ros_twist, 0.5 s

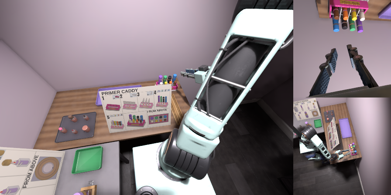R 491 -230 255, 82 22 -53, -33 94 -12, 31. Base. Head -10 54. Camera -8 122 734, 58 -10 -81, -17 -98 0

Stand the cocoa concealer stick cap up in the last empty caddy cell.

finished: true
